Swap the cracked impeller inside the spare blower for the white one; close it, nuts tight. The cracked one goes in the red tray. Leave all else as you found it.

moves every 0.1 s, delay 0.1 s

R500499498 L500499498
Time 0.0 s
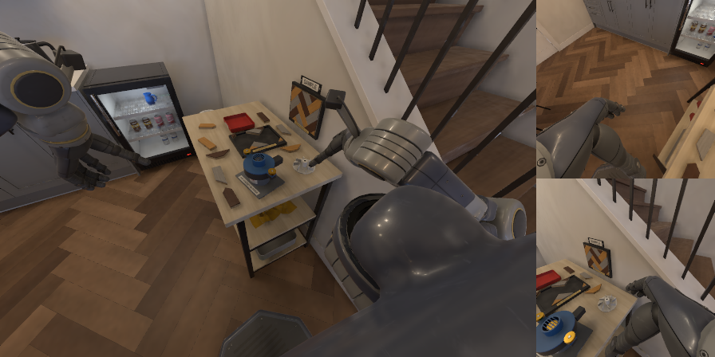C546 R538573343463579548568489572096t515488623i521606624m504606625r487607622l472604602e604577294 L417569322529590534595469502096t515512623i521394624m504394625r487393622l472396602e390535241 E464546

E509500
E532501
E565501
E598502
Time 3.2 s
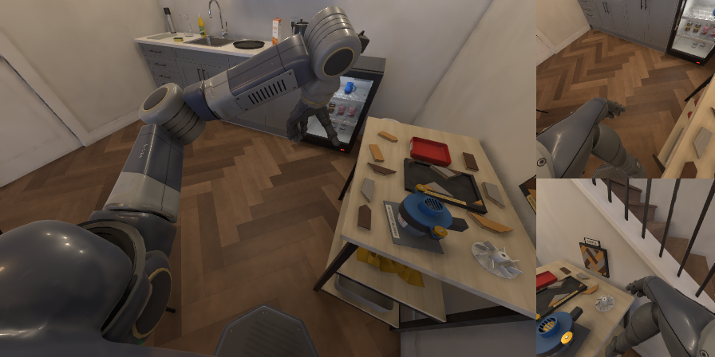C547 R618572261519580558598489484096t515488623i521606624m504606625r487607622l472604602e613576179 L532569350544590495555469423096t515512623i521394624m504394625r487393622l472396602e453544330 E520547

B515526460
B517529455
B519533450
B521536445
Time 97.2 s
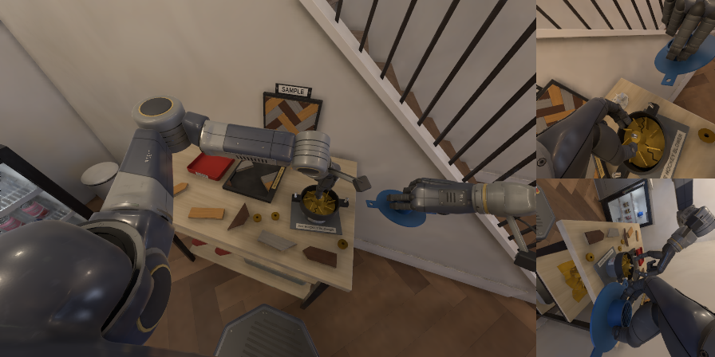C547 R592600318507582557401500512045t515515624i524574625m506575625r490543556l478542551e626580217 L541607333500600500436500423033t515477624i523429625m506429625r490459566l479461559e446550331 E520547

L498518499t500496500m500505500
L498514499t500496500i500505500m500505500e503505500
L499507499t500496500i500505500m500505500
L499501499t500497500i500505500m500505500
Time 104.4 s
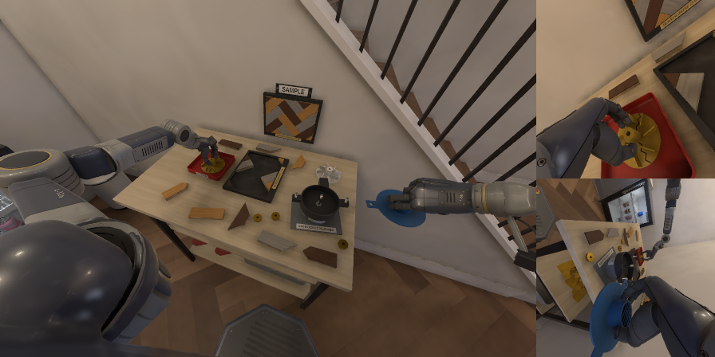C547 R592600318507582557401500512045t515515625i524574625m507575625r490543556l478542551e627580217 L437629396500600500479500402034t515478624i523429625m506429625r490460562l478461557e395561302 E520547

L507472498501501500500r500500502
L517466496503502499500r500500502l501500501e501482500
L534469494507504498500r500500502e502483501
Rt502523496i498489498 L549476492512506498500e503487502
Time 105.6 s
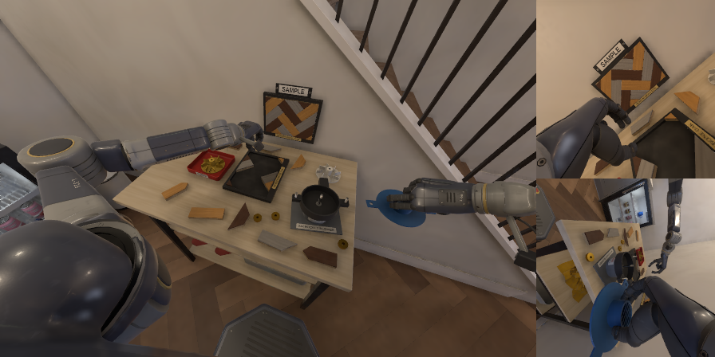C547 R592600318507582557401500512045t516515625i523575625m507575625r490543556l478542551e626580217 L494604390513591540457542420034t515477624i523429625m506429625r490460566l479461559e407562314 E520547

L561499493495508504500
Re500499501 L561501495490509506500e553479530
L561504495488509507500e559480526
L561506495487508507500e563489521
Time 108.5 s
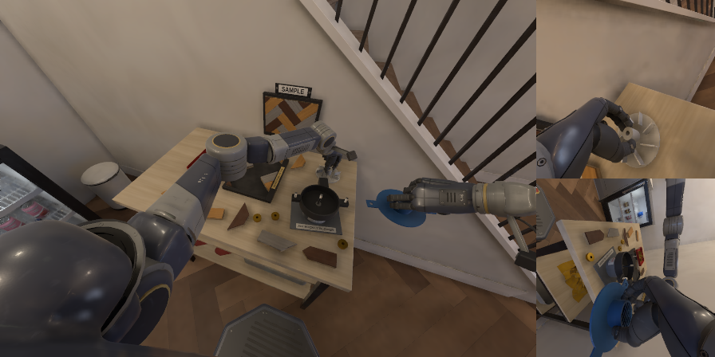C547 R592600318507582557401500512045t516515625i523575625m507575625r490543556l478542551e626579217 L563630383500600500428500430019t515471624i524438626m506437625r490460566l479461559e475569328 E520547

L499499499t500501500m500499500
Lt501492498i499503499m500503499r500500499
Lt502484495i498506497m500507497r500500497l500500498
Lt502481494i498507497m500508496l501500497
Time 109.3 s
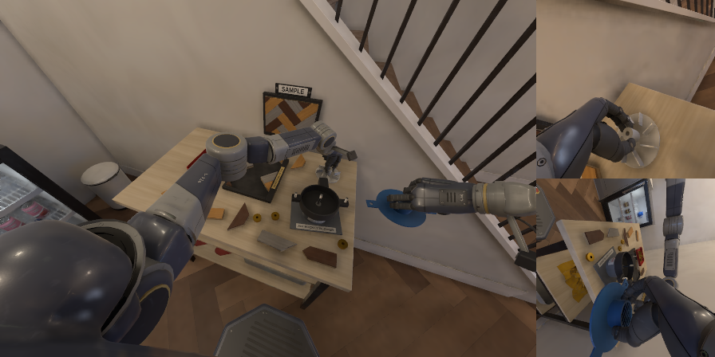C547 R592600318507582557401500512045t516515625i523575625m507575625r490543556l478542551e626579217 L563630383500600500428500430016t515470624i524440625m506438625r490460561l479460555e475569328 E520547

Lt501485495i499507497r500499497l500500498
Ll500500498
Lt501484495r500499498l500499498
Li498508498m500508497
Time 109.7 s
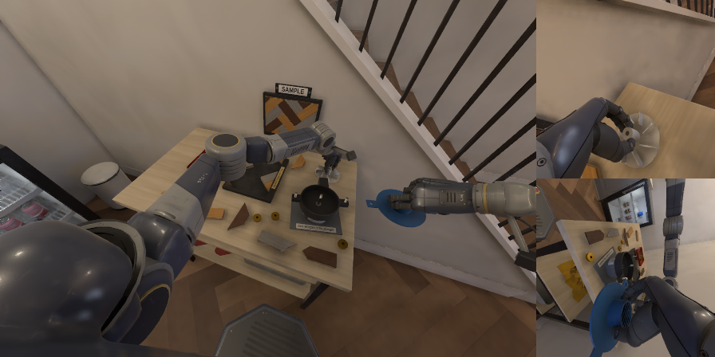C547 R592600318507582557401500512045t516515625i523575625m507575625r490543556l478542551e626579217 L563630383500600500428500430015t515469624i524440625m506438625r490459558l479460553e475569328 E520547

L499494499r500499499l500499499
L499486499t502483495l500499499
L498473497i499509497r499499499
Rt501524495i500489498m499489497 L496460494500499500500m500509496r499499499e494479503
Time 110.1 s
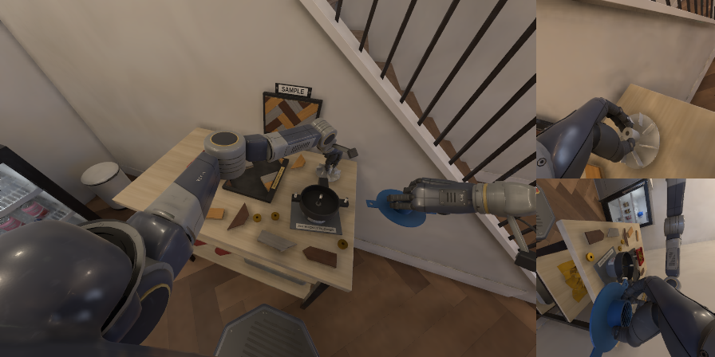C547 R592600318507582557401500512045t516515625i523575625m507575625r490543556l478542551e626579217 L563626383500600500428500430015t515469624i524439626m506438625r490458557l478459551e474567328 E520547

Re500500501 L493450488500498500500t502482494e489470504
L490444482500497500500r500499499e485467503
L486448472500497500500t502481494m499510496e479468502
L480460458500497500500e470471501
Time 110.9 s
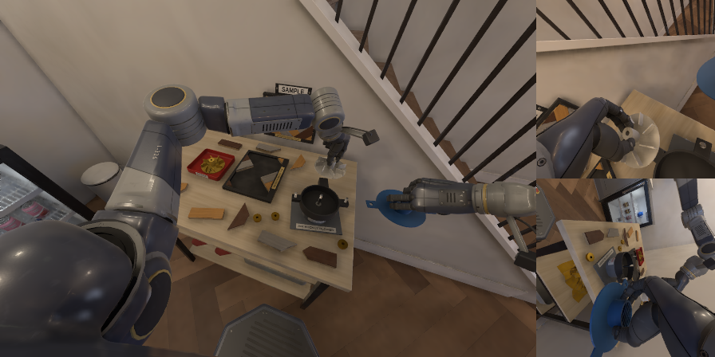C547 R592600318507582557401500512045t515515625i524574625m506575625r490543556l478542551e626579217 L549596351501600501435501424015t515469624i524440625m506438625r490457556l478458551e452542329 E520547

L478501452499498500500e485489496
L483504464
L489506475
L493508484
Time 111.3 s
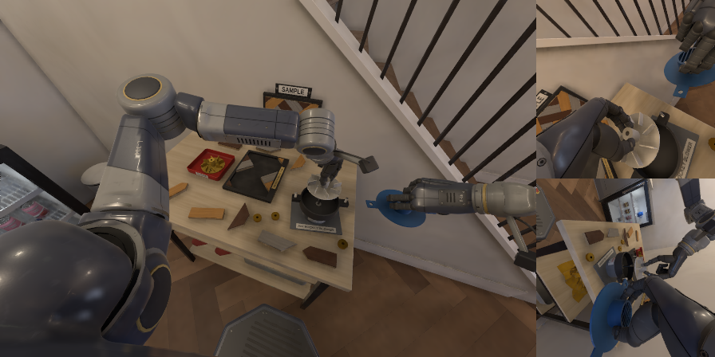C547 R592600318507582557401500512045t515515625i524574625m506575625r490543556l478542551e626579217 L542598335501600501436501423015t515469624i524440625m506438625r490457556l478458551e446539328 E520547

L495508491
hold
hold
hold
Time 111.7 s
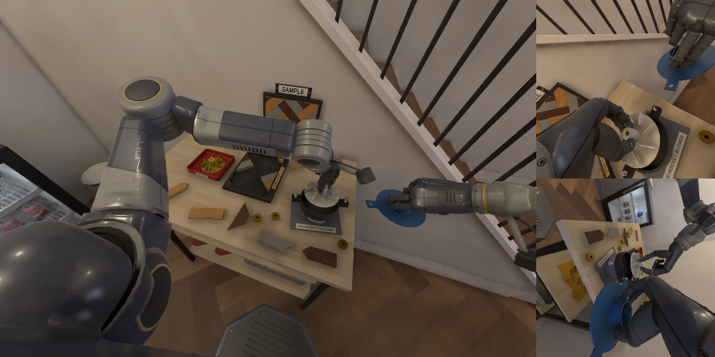C547 R592600318507582557401500512045t515515625i524574625m506575625r490543556l478542551e626579217 L541600333501600500436500423015t515469624i524440625m506438625r490457556l478458551e446540328 E520547

hold
hold
L500500500
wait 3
L499501499
L498503499
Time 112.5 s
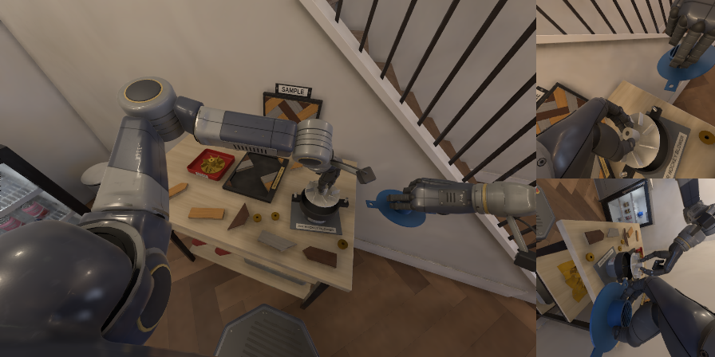C547 R592600318507582557401500512045t515515625i524574625m506575625r490543556l478542551e626579217 L541600333501600500436500423015t515469624i524440625m506438625r490457556l478458551e446540328 E520547

L498504498
Rt502524495 L499505499
L499505499
L499505500
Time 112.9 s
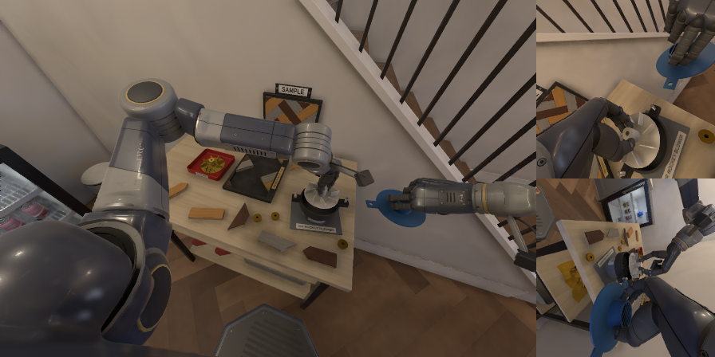C547 R592600318507582557401500512045t515515625i524574625m506575625r490543556l478542551e626579217 L541602333500600500436500423015t515469624i524440625m506438625r490457556l478458551e446542329 E520547

L499504499e501500500
hold
hold
hold
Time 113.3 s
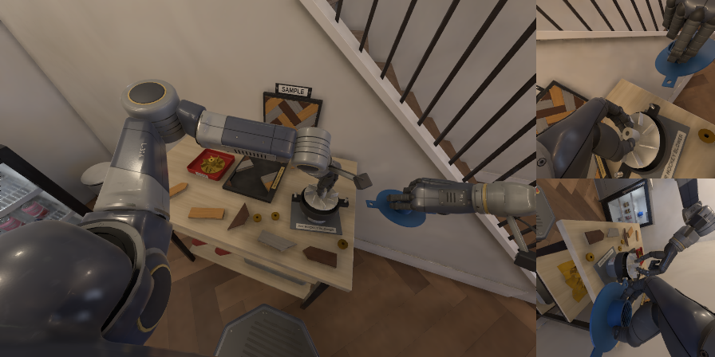C547 R592600318507582557401500512045t515515625i524574625m506575626r490543556l478542551e626579217 L541604333501600500436500423015t515469624i524440625m506438625r490457556l478458551e446541329 E520547

L499506500
L499513500
L499517499
L499518499
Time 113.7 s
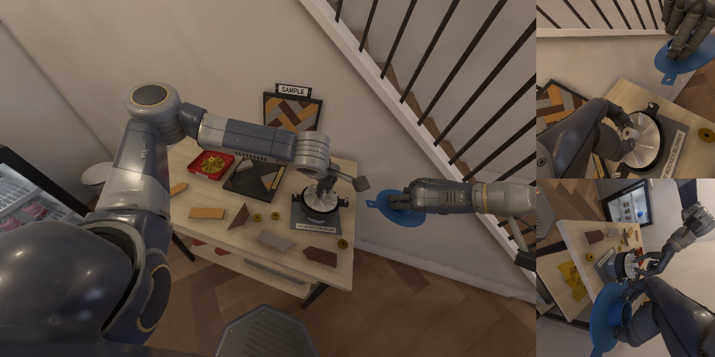C547 R592600318507582557401500512045t516515625i524574625m506575626r490543556l478542551e626579217 L541607333501600500436500423015t515469624i524440625m506438625r490457556l478458551e447544330 E520547

L499515499e505506501
L499510499t502485495i498507497m500507497
L499504500t501495499i499502499m500502499
Lt500501500i500499500m500499500
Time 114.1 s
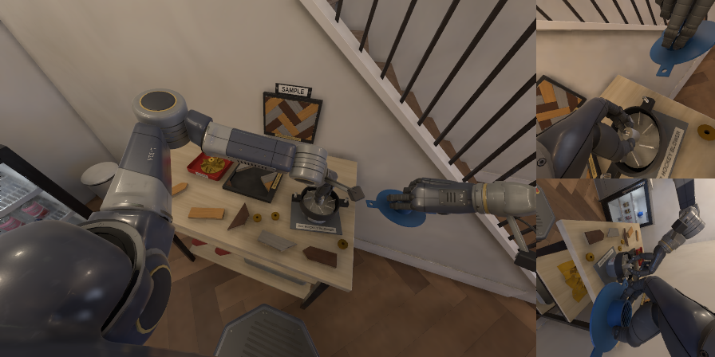C547 R592600318507582557401500512045t516515625i524574625m506575626r490543556l478542551e626579217 L541613333500600500436500423015t515469624i524440625m506438625r490457556l478458551e448546330 E520547

L498500500t500502500i500498500m500498500
Lt500503500i500497500m500497500
Lt500504500i500496500m500496500
Lt500509500i500490500m500491500r500502504l500501501
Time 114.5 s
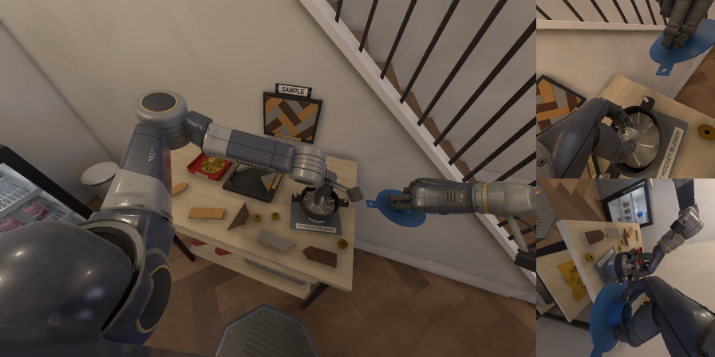C547 R592600318507582557401500512045t516515625i524574625m506575626r490543556l478542551e626579217 L541614333501600500436500423021t515472624i524437625m506435625r490457556l478458551e447546330 E520547

L499499499t500507500r500501504l501502505
Lt500504500r500502507l500501504
L499498499l500501503
L499492499r500500503l500500502
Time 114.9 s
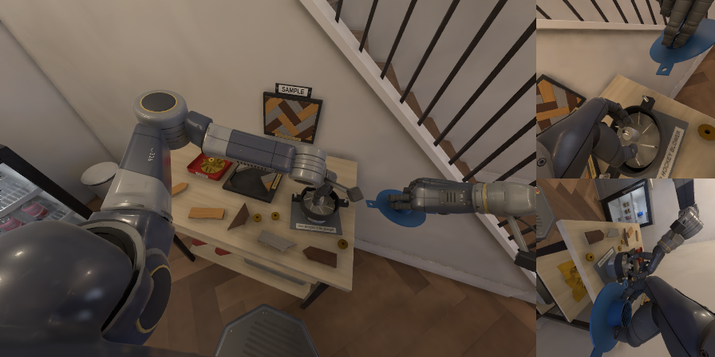C547 R592600318507582557401500512045t515515625i524574625m506575626r490543556l478542551e626579217 L541613333501600500436500423037t515480624i524427625m506427625r490459562l478460555e447546330 E520547

L498484499501499500500r500500502
L492475498500498500500r500500502l501500502
L483472497500497500500m501500500r500500502e485483494
L464481496500494500500l500500502e470482490
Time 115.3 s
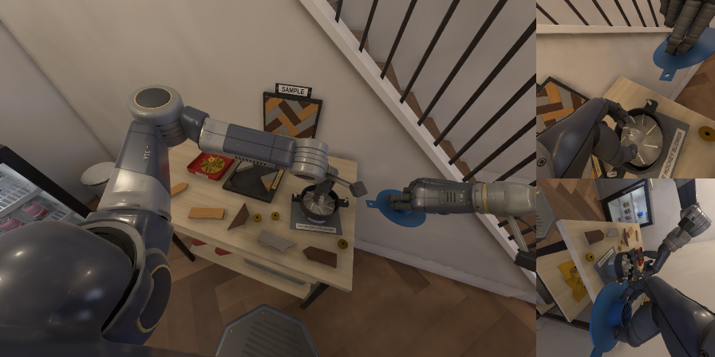C547 R592600318507582557401500512045t516515625i524574625m506575625r490543556l478542551e626579217 L540607333500600500437500422038t515480624i524427625m506427625r490460564l478460557e446543329 E520547

L447494495500490500500r500500501e457500490
L441506494500487500500l500500501e454514490
L444515494500486500500
Rt503523495i498489498 L457530495499487500500
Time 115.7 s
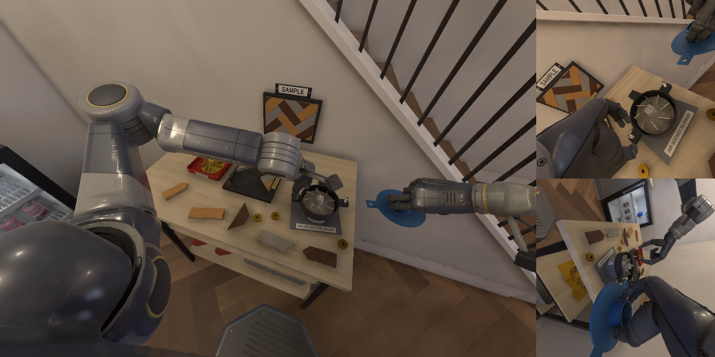C547 R592600318507582557401500512045t516515625i524574625m506575626r490543556l478542551e627579217 L517604331501600501451501413037t515480624i524427625m507427625r490460566l478461559e425543323 E520547

L472541497499488500500
L485541498500491501500e500521505
L492533499500494501500e506517505
L497525498e506516504
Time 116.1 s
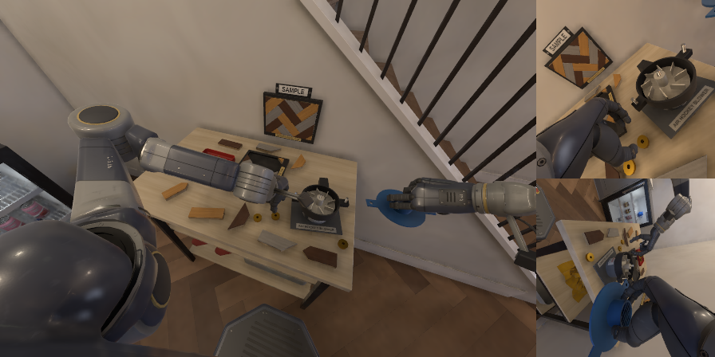C547 R592600318507582557401500512045t517515624i523575625m506575625r490543556l478542551e627579217 L507621330500600500465500406037t515480624i524427625m507427625r490460566l478461559e422552324 E520547

L499518498e503511503
L499509499
Rt500523496
hold
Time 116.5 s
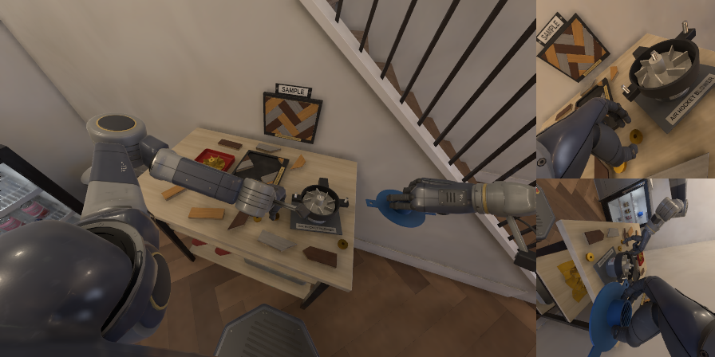C547 R592600318507582557401500512045t517515624i523575625m506575625r490543556l478542551e626579217 L506627329500600500466500406037t515480624i524427625m507427625r490460566l478461559e423555324 E520547

hold
L499507500
L499515500
L500518500
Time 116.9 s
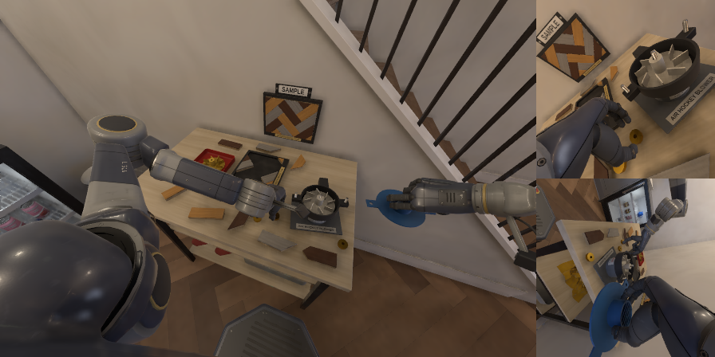C547 R592600318507582557401500512045t516515625i523575625m506575625r490543556l478542551e626579217 L506629330500600500466500406037t515480624i524427625m507427625r490460566l478461559e423558325 E520547

L500516500t500496500i500503500m500504500
L499509499t500495500i500504500m500505500
L499503499m500505500
Lt500496500i500504500m500505500
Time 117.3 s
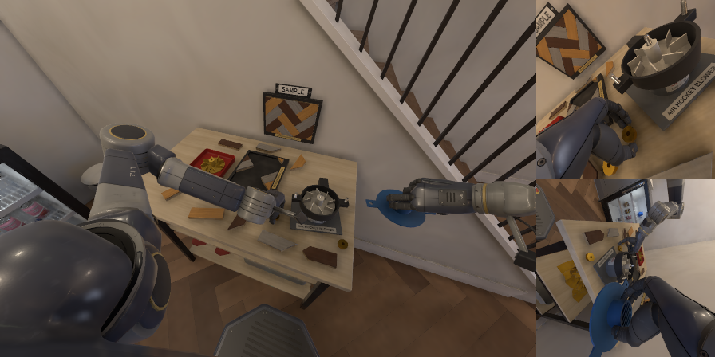C547 R592600318507582557401500512045t516515625i523575625m506575625r490543556l478542551e626579217 L506635330500600500466500406030t515476624i524430625m507431625r490460566l478461559e424561325 E520547

Lt500496500i500504500m500505500
Lt500496500m500505500
Lt500501500i500504500m499500500
Rt500523495
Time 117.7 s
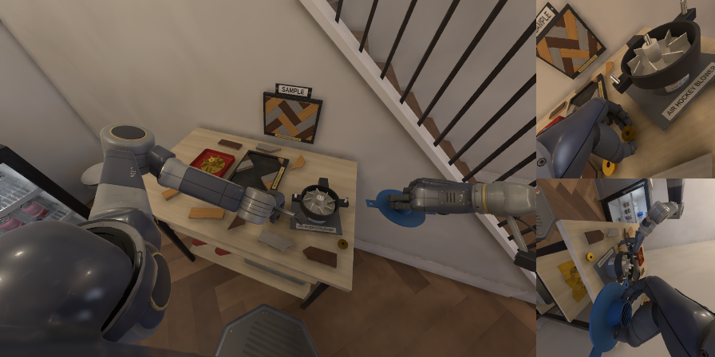C547 R592600318507582557401500512045t516515625i523575625m506575625r490543556l478542551e626579217 L506635330500600500466500406024t515474625i524434625m507435626r490460566l478461559e424561325 E520547

Li500504501
L499498499t501493499i499500500m500504499
Re500501501 L499492499t501489498i499501499m500505499r500500497l501500498e501493500
L500483499501498500500t501491498e502488501
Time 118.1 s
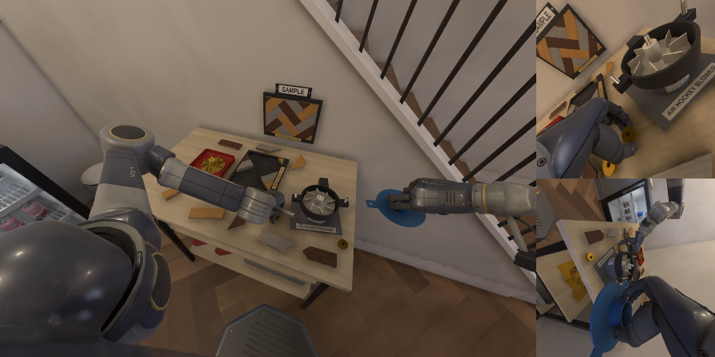C547 R592600318507582557401500512045t515515624i523575625m506575626r490543556l478542551e626579217 L506634330500600500466500406023t515474624i524436626m506435625r490460566l478461559e424560325 E520547

L502470499500492500500t500492498i499503498r500500497l501500497e508484503
L505459500500485500500t500491498i499504499m500506498r500500497e517482506
L509450501500477500500t500490498i499505499r500500497l500500498e530479509
L514447501500471500500t500489497m500507497r500500497l500500498e542480511
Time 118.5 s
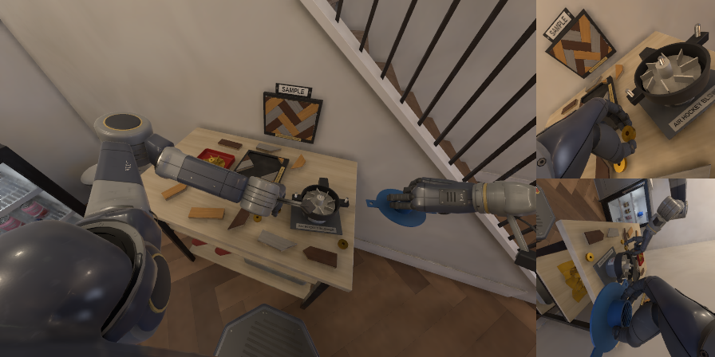C547 R592600318507582557401500512045t515515624i523575625m506575626r490543556l478542551e627579217 L507623330500600500478500403022t515473624i523435625m506435626r490460562l479461556e427554326 E520547

L526455502500468500500t501487497i499506499m500508497r500500497l500499498e559474509
L537469502500467500500t501486496i499506498l500499498e572465502
L548482503500467500500r500499497l500499498e577470495
L552491504500470500500l500499498e576481488
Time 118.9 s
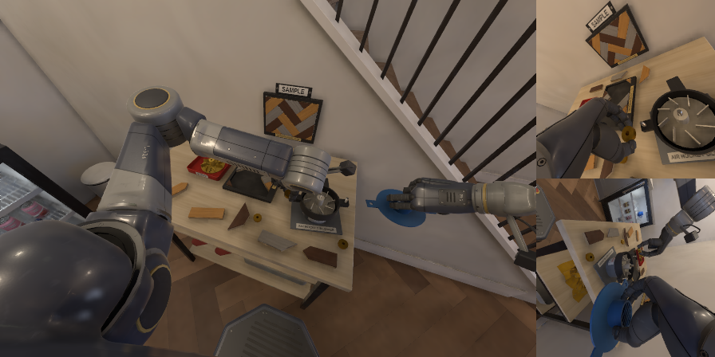C547 R592600318507582557401500512045t515515624i523575625m506575626r490543556l478542551e626579217 L520603331500600500530500405021t515472624i523436625m506436625r490460559l479460553e460539329 E520547

L545497504500476500500e562495487
L533500503500482500500t500487497r500499499l500499499e546499487
L520504502500489500500e529499490
L511506502501496499500e516500494
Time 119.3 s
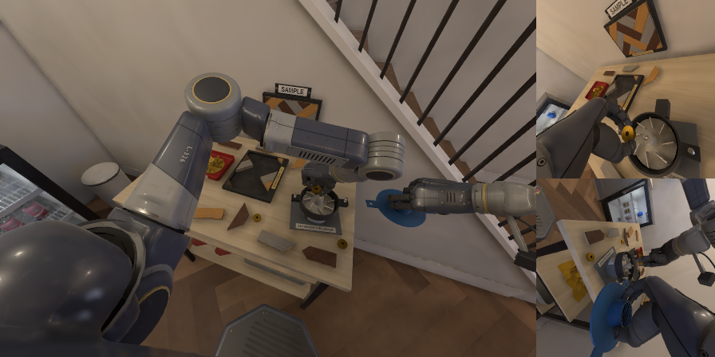C547 R592600318507582557401500512045t515515624i523575625m506575626r490543556l478542551e626579217 L538603333499600500560500420022t515472624i523436625m506436625r490458557l478458551e480538323 E520547

L504505501i500505499r499499499e507500497
hold
L500499499
hold
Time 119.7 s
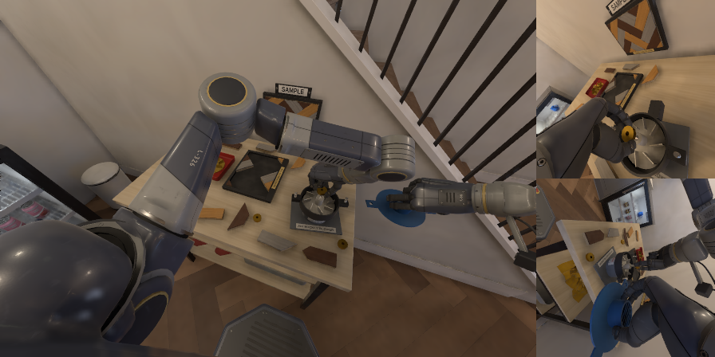C547 R592600318507582557401500512045t515515624i523575625m506575626r490543556l478542551e626579217 L541604334500600500561500421021t515472624i524436625m506435625r490458556l478458551e482537323 E520547

hold
L499501499
L500503498
L500504498
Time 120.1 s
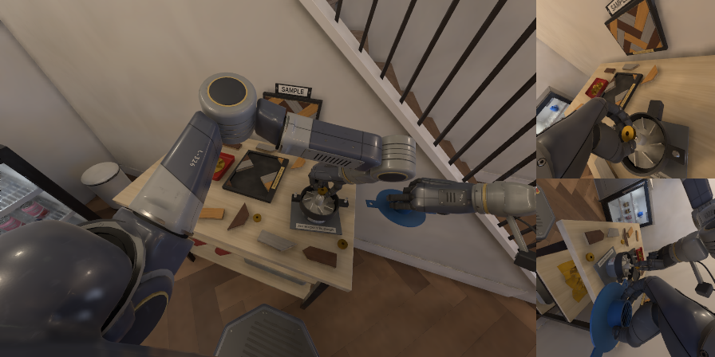C547 R592600318507582557401500512045t515515624i523575625m506575626r490543556l478542551e626579217 L541605333500600500561500421021t515472624i524436625m506435625r490458556l478458551e482537323 E520547

L499505499
L499505499
L498505499
L498507499
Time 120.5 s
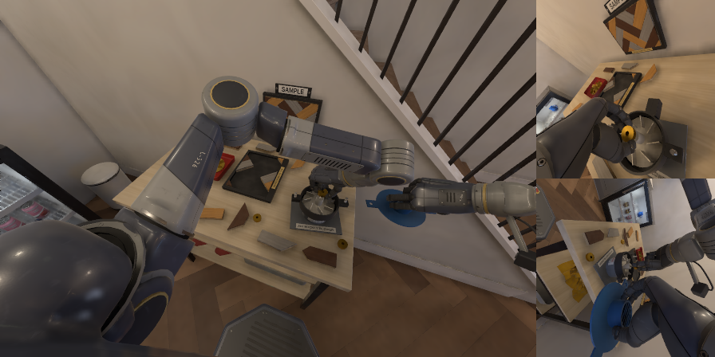C547 R592600318507582557401500512045t515515624i523575625m506575626r490543556l478542551e626579217 L541606333500600501561500421021t515472624i524436625m506436625r490458556l478458551e483539323 E520547

L499499500500500500500
hold
hold
hold
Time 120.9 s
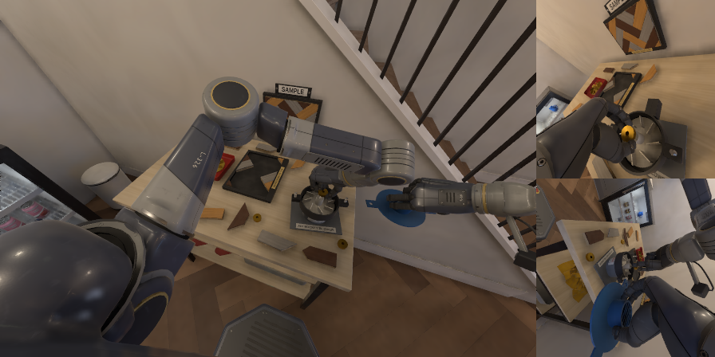C547 R592600318507582557401500512045t515515624i523575625m506575626r490543556l478542551e626579217 L541607333500600501561501421021t515472624i524436625m506435625r490458556l478458551e483539323 E520547

hold
L498500499
hold
L497500499499500500500
hold
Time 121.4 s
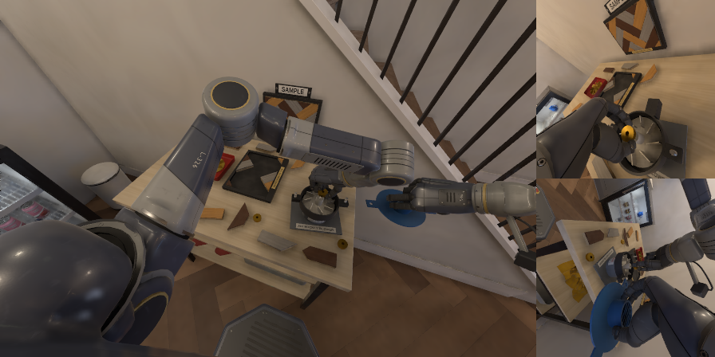C547 R592600318507582557401500512045t515515624i523575625m506575626r490543556l478542551e626579217 L541607333500600501561501421021t515472624i524436625m506436625r490458556l478458551e483539323 E520547

L497499499
L498499498
L499499498
L500499498
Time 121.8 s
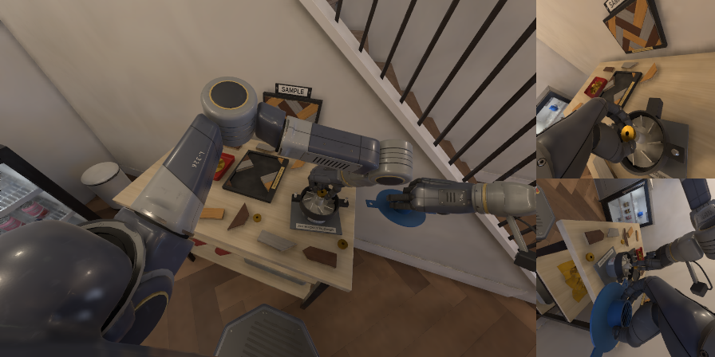C547 R592600318507582557401500512045t515515624i523575625m506575626r490543556l478542551e626579217 L541607333500600500561500421021t515472624i524436625m506435625r490458556l478458551e482539323 E520547

L501499498
L501500499
L500500500
L500500501
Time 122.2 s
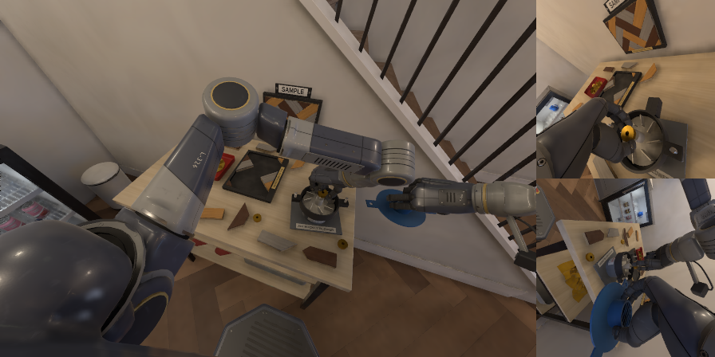C547 R592600318507582557401500512045t515515624i523575625m506575626r490543556l478542551e626579217 L541607333500600500561500421021t515472624i524436625m506435625r490458556l478458551e483539323 E520547

hold
L499500501
L498500501
L497500501
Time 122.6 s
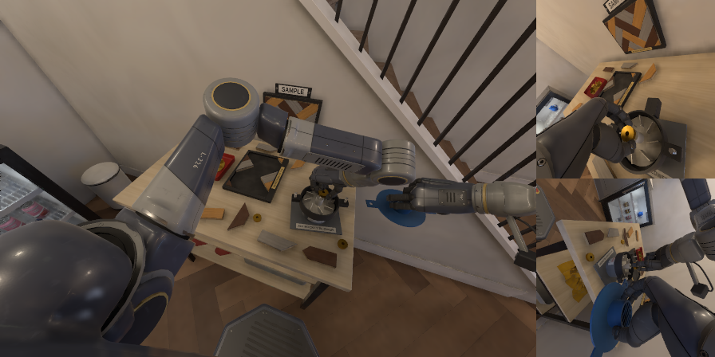C547 R592600318507582557401500512045t515515624i523575625m506575626r490543556l478542551e626579217 L542607333500600500561500421021t515472624i524436625m506435625r490458556l478458551e483539323 E520547

hold
L497500500
L497500499
L497500498
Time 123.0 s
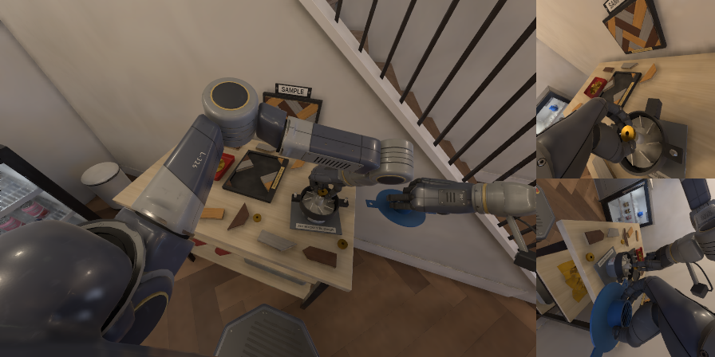C547 R592600318507582557401500512045t515515624i523575625m506575626r490543556l478542551e626579217 L541607334500600500561500421021t515472624i524436625m506435625r490458556l478458551e482539323 E520547

L498500498t501487496m499509496r500499500
L500500499
L500501499
L500502499
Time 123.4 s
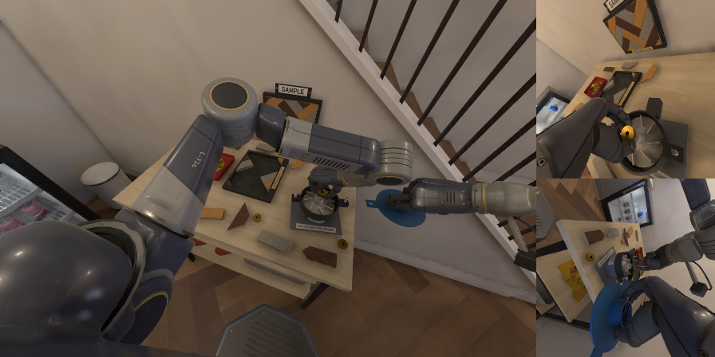C547 R592600318507582557401500512045t515515624i523575625m506575626r490543556l478542551e626579217 L541607333500600500561500421021t515472624i524436625m505436625r490457556l478458551e483539323 E520547

L499503499
L499503499
L499503499
L499503499
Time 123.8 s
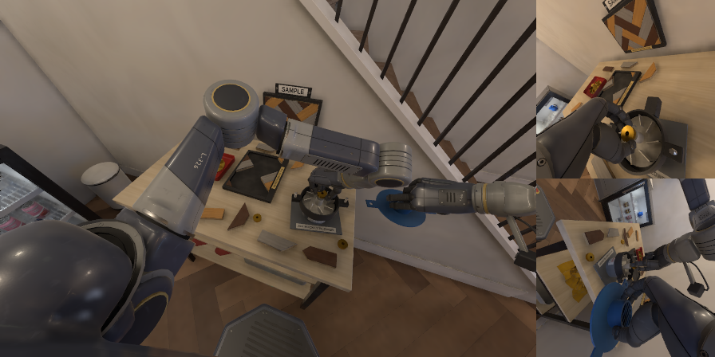C547 R592600318507582557401500512045t515515624i523575625m506575626r490543556l478542551e626579217 L541608333500600500561500421021t515472624i524436625m505436625r490457556l478458551e483541323 E520547

hold
hold
L499499499
hold
L499499499500502500500
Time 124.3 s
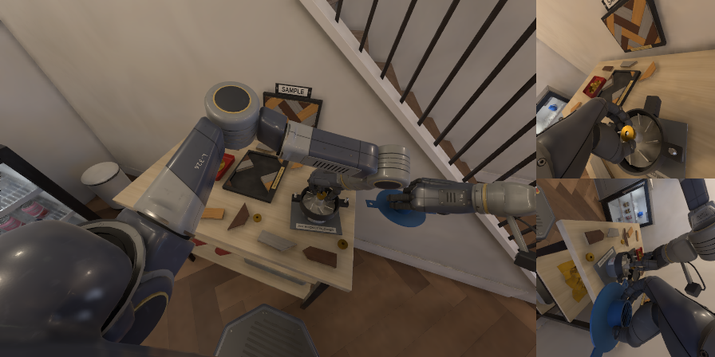C547 R592600318507582557401500512045t515515624i523575625m506575626r490543556l478542551e626579217 L541609333500600500561500421021t515472624i524436625m505435625r490457556l478458551e483541323 E520547

L499499499500516500500e490493502
L500499499500534500500
L499499499500546500500e465488508
L499499498500552499500
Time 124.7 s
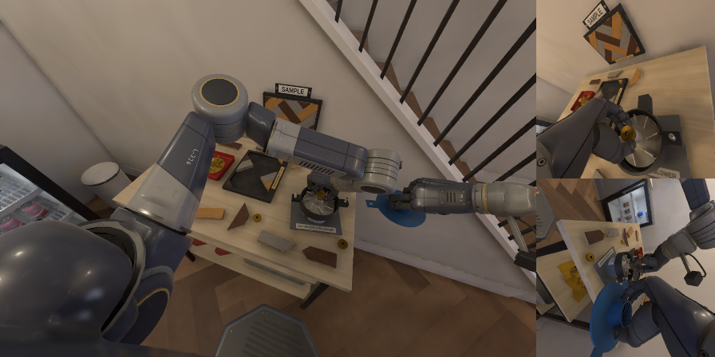C547 R592600318507582557401500512045t515515624i523575625m506575626r490543556l478542551e626579217 L541609333500600500521500402021t515472624i524436625m505436625r490457556l478458551e474537325 E520547

L499500498500555499500e449493507
L499500498500555500500t499488497
L499499497500551500500e450503503
L499499497500547499500e456503500
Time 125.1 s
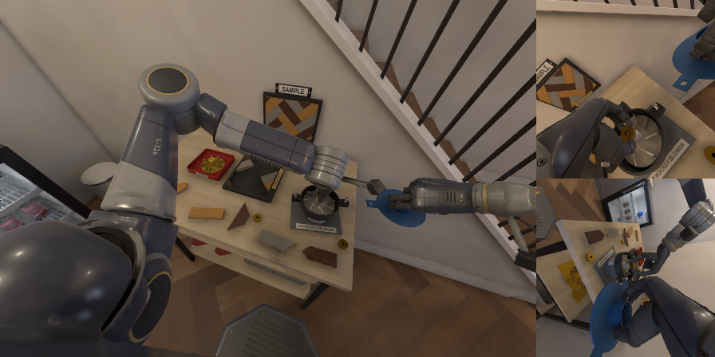C547 R592600318507582557401500512045t515515624i523575625m506575626r490543556l478542551e626579217 L541609333499600500444500417021t515472624i524436625m505435625r490457556l478458551e452536327 E520547

L498500497500543499500e466503498
L498500497499539500500
L499500497499536500500
L499500498499535499500
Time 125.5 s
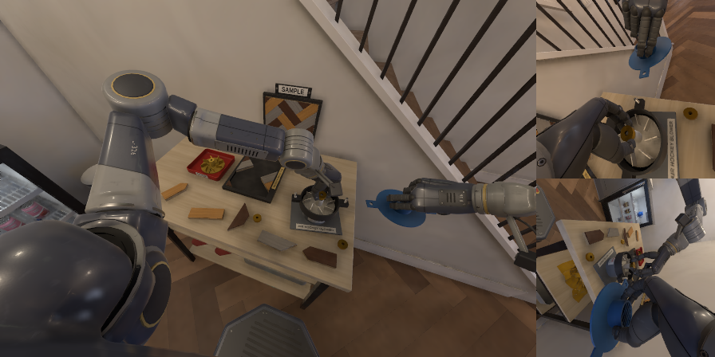C547 R592600318507582557401500512045t515515624i523575625m506575626r490543556l478542551e626579217 L541610332499600500410500457021t515471624i524436625m505435625r490457556l478458551e442538327 E520547

L498500498499534499500e492530505
L498500498500534500500
L498500498500536500500
Re500501502 L498500498500541500500e517534506
